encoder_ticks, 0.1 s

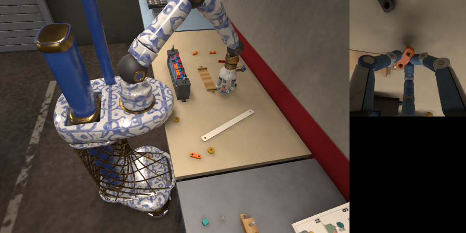R joints -24 43 -15 101 17 39 110, 526 108 886, 0 0 -100, -35 -94 0, 12, tips 0 -20 146, 8 8 143, -8 8 143. Torso joints 586. Base. Camera 80 -659 1607, 15 64 -75, 98 -19 3
1774,2535,1879,3193,2238,2486,3302,12,0,-20,146,8,8,143,-8,8,143,586,0,0,2048

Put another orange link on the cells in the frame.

1753,2463,1903,3247,2199,2491,3227,0,0,-11,142,6,3,141,-6,3,141,586,0,0,2048
